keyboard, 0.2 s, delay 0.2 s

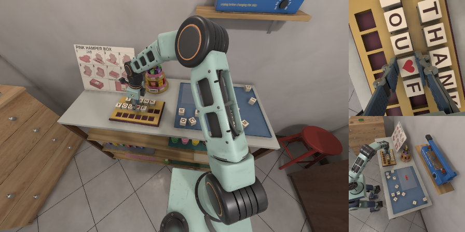R -243 562 487, -24 97 4, 16 0 99, 33. Base. Camera 1431, 0 81 59, 100 0 0

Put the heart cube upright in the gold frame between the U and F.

> z15
